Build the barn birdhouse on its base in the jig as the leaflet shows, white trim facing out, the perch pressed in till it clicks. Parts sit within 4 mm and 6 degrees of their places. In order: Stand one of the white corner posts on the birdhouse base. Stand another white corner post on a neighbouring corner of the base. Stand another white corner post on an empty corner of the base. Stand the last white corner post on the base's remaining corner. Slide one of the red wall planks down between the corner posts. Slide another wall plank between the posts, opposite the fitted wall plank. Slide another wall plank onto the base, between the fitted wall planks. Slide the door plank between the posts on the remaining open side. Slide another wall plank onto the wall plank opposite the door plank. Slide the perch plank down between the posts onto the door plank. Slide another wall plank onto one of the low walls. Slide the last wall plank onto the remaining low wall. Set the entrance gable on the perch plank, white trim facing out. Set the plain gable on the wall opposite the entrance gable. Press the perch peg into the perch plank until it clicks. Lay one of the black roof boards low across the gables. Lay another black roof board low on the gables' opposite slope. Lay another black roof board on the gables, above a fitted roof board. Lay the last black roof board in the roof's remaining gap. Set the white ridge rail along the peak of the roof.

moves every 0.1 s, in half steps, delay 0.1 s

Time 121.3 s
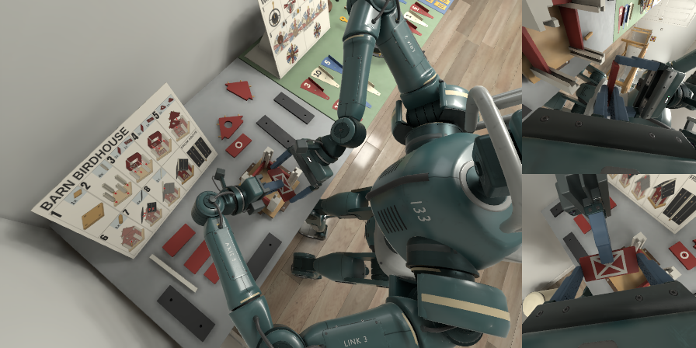C567 R532661308446579470454502589095e572588392 L529660307582540542535408519007e521628219

hold
hold
hold
R506494503
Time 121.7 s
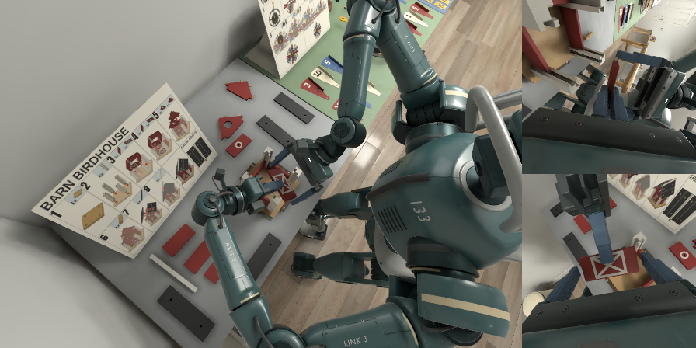C567 R532661308446579470454502589109e572588392 L529660307582540542535408519007e521628219

R513480508e521482507
R509472521502500498500 Le500492498
R495470542504500497500
R474474565505500493500 L502498502501502504500
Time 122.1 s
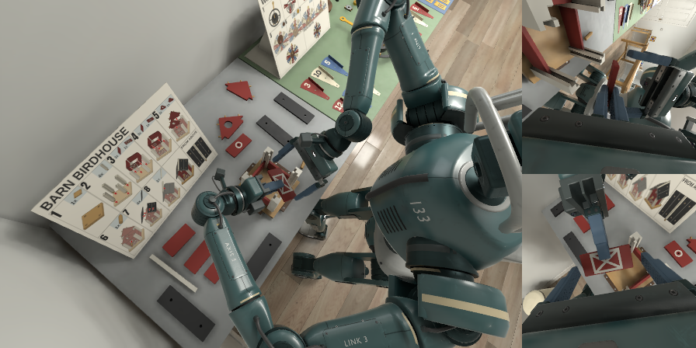C567 R533656311447580471454501589109e576585394 L529660306582540542535408519007e521628219

R457484583505500489500e550512549 L503496506504504513500
R452492591505500489500e545520546 L507494509505508523500
R454492593505498489500e537524539 L509492509506512529500
R456494597508498487500 L509494509508514531500
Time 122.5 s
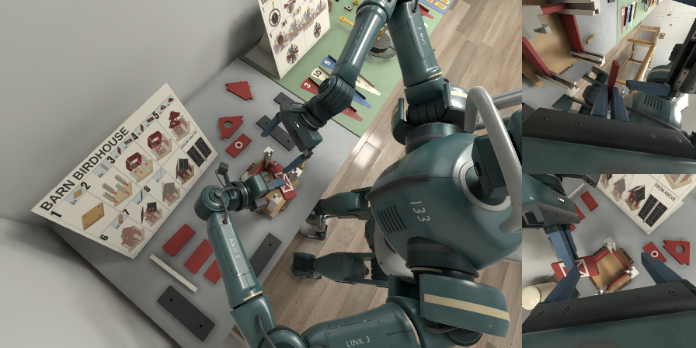C567 R524653329453584474454501589109e587587404 L530659308578548540547413514007e520625219

R457496599508500487500 L507498507508514533500
R463496590507500489500 L507500507508516533500
R471496573507500491500 L507500505506518531500
R479498552505500495500 L506500503506518531500
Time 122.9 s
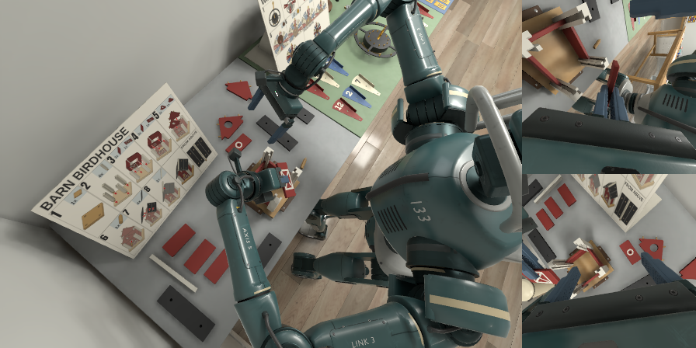C567 R515652350461589478454501589109e593593410 L532658310568565534568427502007e520619221

R488498533502502496500 L504500502506518531500
R494498515 L506500503504520531500
R497500506 L506500503502520531500
L503500504502520531500
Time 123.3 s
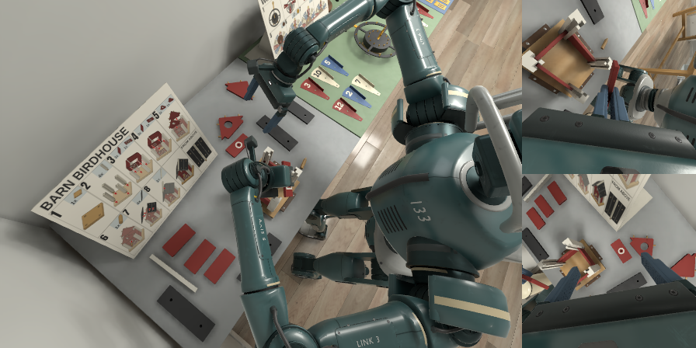C567 R513652356463591480455501589109e593595411 L533658310556578528583445489007e520614222

L503500504502520529500
L503500504500522528500
L503502504498522530500
L505502505496522530500
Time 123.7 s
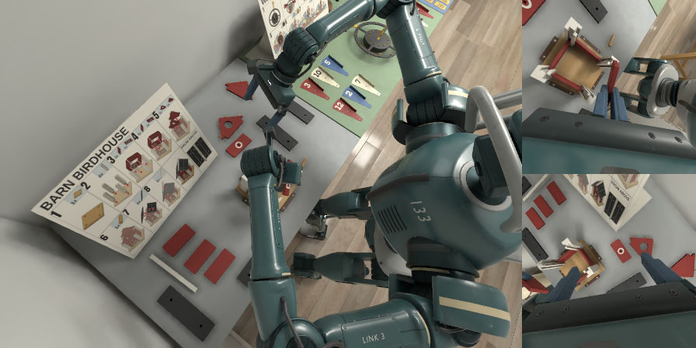C567 R513652356463591480455501589109e593595411 L534658311541589520590465474007e521608226

L507504505497522528500
L507506505495522528500
L507510505495524528500e508468529
L507516505493524527500
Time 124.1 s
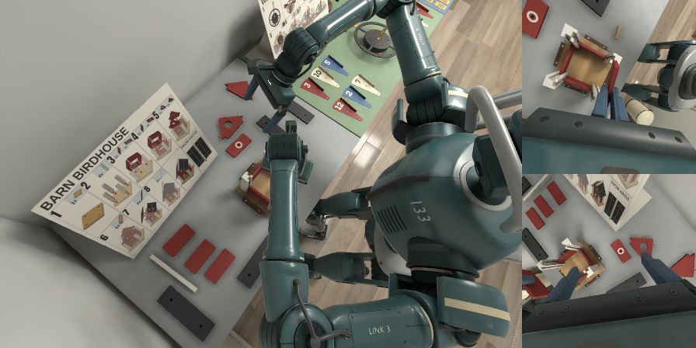C567 R513652356463591480455501589109e593595411 L535659312523597511590484459007e522603231

L508522503491524527500
L506524501491522523500
L504524499492520517500
L504520497495514511500
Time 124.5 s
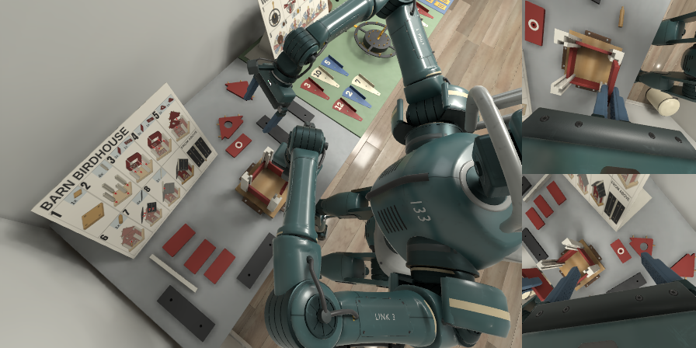C567 R513652356463591480455501589109e593595411 L537664313506600503583497444007e524597238

L502514498497508508500
L500508500500504504500
hold
hold
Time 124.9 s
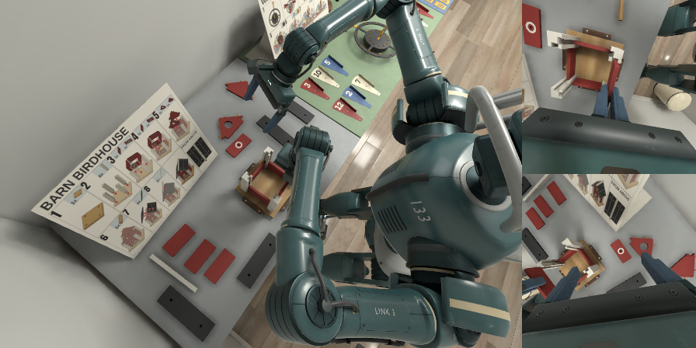C567 R513652356463591480455501589109e593595411 L537667313501600500580500440007e524597240

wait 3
L500504500498500500500
L500508500
L500512500
L500514500
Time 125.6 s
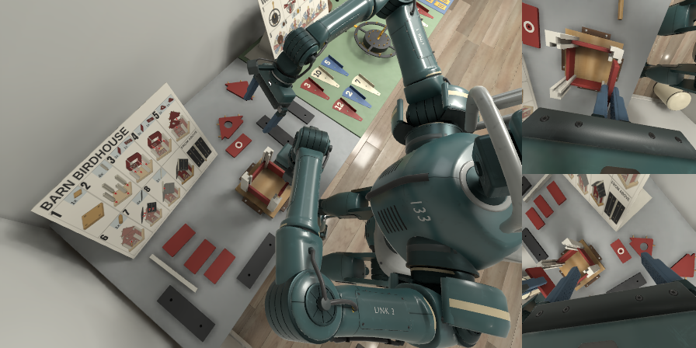C567 R513652356463591480455501589109e593595411 L537668313501600499580499440007e524598241

L500516500
L500522500
L500536500
L500550500
